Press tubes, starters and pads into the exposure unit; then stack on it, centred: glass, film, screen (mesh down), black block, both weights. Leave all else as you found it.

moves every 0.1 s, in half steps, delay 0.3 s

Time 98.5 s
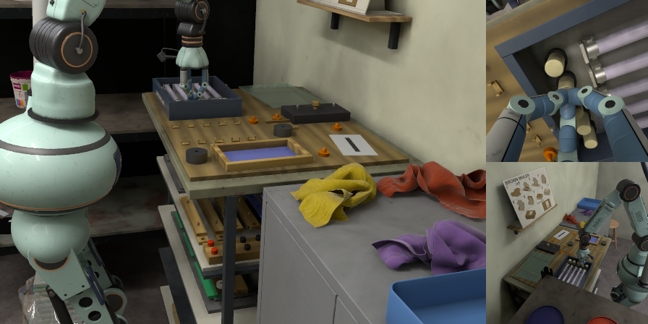C521 R467604648500600500557500582000t500496645i505503645m496504645e431474605

hold
R498512499
R503494500
R521482505
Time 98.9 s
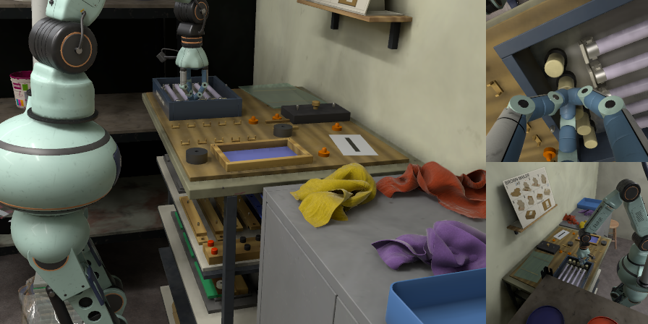C521 R467604647501600501557499582000t500496645i505504645m496504645e432474605

R541476512
R539492511
R527510507
R514520505
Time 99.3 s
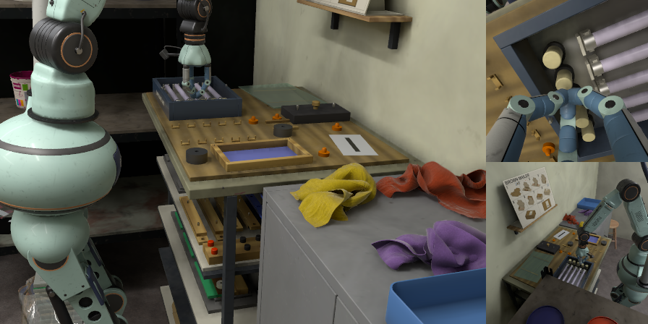C521 R470602648500600500557500582000t500496645i505504645m496504646e431474605

R503524502
R500524500
R498528499
R498530499
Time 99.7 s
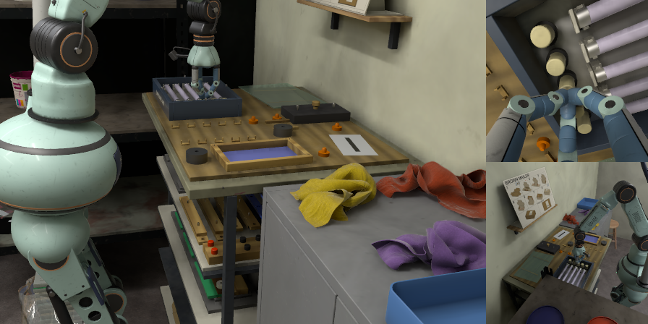C521 R475604650500600500557500582000t500496645i505504645m496504645e435477607

hold
hold
R498510499
R503494500
R521482505
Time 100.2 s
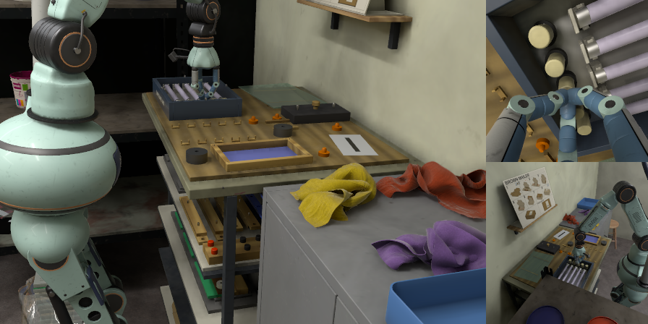C521 R475604650501600501557499582000t500496645i505504645m496504645e436477607

R538476513
R538492513
R529510511
R514520505
